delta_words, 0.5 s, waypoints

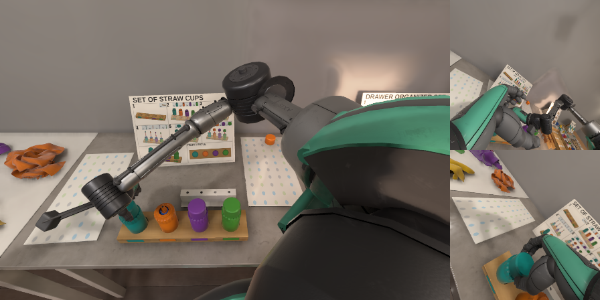R -271 477 265, 0 100 1, -50 -1 86, 43, tips 14 16 124, 24 74 125, 6 73 124, -10 43 55, -22 42 51. L -428 234 125, 99 6 13, 13 -2 -99, 82, tips 15 2 124, 21 -95 125, 4 -95 125, -12 -96 122, -27 -93 108. Base. Head -44 42. Camera 611, 1 68 73, 100 -1 0

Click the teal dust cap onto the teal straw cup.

R right 1 up 4 near 1 tipaway 0 open 12t500495500i499507500m500507500r500499502l501498502 L near 1 close 1t500500500i500501500m500500500r500500500l499496498 B500500500 E501500
